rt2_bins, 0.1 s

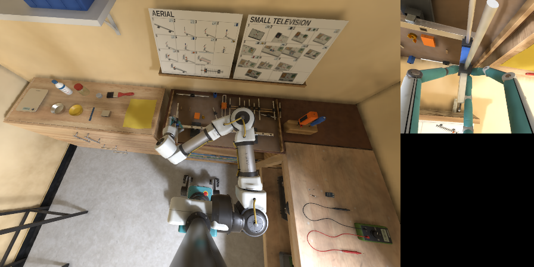R 534 211 150, 78 9 -62, 12 95 29, 17, tips 0 -24 200, 10 7 201, -5 6 199. Base. Camera 160 5 934, 36 4 -93, 10 -99 0

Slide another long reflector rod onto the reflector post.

0 128 128 128 128 128 128 249 128 120 129 127 128 128 126 132 129 128 128 128
